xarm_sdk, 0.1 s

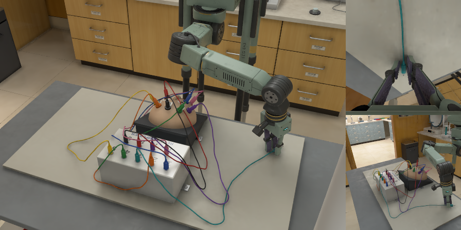R 681 374 33, -12 10 -99, -60 -80 0, 18. Base. Camera 1649 409 896, -73 -30 -62, -37 93 -2
arm.set_servo_cartesian([681.1, 373.7, 33.2, -179.8, 8.9, -37.1])
arm.set_gripper_position(130)
base.move(0.0, 0.0, 0.0)

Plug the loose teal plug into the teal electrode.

arm.set_servo_cartesian([681.0, 373.7, 32.2, -179.9, 9.0, -37.0])
arm.set_gripper_position(2)
